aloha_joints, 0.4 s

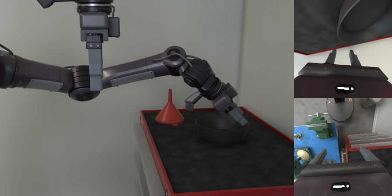R joints 147 9 -102 95 -84 55 173, 376 19 288, 0 0 -100, 0 100 0, 110. L joints 67 32 -42 56 -49 -43 57, 802 312 99, 72 8 -68, 14 96 26, 42. Torso joints 753. Camera 395 -600 404, 12 96 -25, 99 -12 0
[1.178, 0.559, -0.730, 0.978, -0.851, -0.742, 0.988, 0.38, 2.561, 0.157, -1.780, 1.661, -1.464, 0.965, 3.020, 1.00, 0.753]

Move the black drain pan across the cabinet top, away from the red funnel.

[1.111, 0.548, -0.728, 1.092, -0.811, -0.961, 1.173, 0.38, 2.560, 0.156, -1.780, 1.660, -1.464, 0.965, 3.020, 1.00, 0.753]
